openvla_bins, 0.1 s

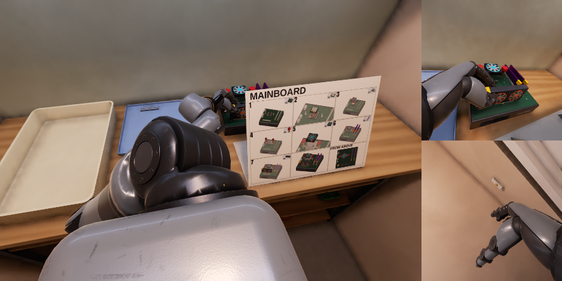R 511 325 -52, 66 -54 53, 75 44 -49, 96, tips 17 -13 122, 29 106 123, 6 107 125, -18 107 121. L 95 -120 718, 77 30 57, 16 77 -62, 10, tips 17 -34 123, 25 -61 124, 6 -60 125, -14 -43 56. Head 79 49. Camera 577, 0 -66 -75

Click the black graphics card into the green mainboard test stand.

128 128 128 128 128 128 255 128 128 128 128 128 128 128 128 128 128 128 128 128 128 128 128 127 130 0 127 138 130 128 122 129 128 123 129 128 128 128 128 128
